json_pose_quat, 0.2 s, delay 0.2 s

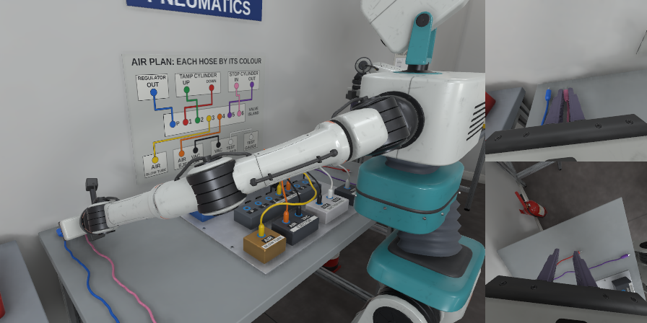R 401 -439 172, 0 0 -100, -85 53 0, 36. L 674 604 11, 88 -2 -47, -2 -100 0, 12. Base. Camera -167 799 462, 67 -66 -33, -70 -71 1
{"right": {"position": [0.401, -0.439, 0.172], "rotation": [0.000, -0.483, 0.876, 0.002], "gripper": 0.036}, "left": {"position": [0.674, 0.604, 0.011], "rotation": [0.005, 0.858, -0.008, 0.513], "gripper": 0.012}, "base": [0.000, 0.000, 0.000]}

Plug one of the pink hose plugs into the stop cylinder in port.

{"left": {"position": [0.668, 0.593, 0.040], "rotation": [0.024, 0.864, -0.046, 0.500], "gripper": 0.000}}
